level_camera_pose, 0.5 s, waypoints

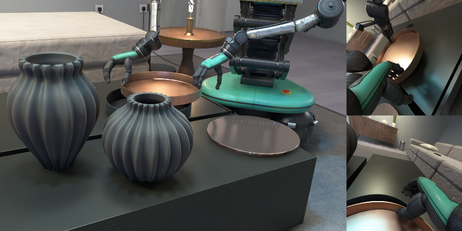R -198 443 1427, -19 89 -40, -97 -23 -5, 43, tips 14 15 125, 21 72 125, 4 72 125, -12 73 122, -28 75 109. L 161 452 1461, -1 100 -8, 100 2 7, 60, tips 15 -9 125, 21 -84 125, 4 -84 125, -13 -84 122, -28 -87 109. Camera 810, 2 37 93, 100 -5 0
R451611607481589460403477495043t500500500i500500500m500500500r500500500l500500500 L540613615499600492600502507060t500500500i500500500m500500500r500500500l500500500

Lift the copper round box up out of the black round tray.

R457611613478589460403475496027t502534491 L552615621500600492600500507045i500517499m499509499r500507499
